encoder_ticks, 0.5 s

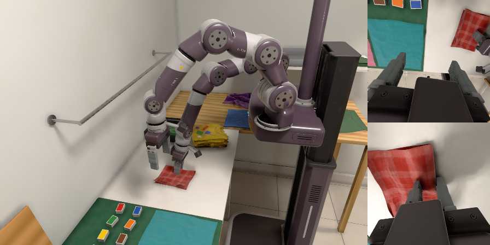R joints -40 80 6 68 -15 17 58, 459 120 777, 17 4 -98, -7 -100 -6, 31. L joints 23 24 34 83 0 40 -28, 442 349 1011, -1 -1 -100, -9 -100 1, 90. Torso joints 800. Base. Camera 128 1053 1565, 26 -84 -48, -96 -27 -5
1597,2962,2114,2821,1876,2242,2709,31,2306,2316,2436,2995,2051,2499,1726,90,800,0,0,2048

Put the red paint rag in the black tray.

1590,2975,2106,2802,1887,2258,2703,21,2306,2317,2436,2994,2051,2500,1726,90,800,0,0,2048
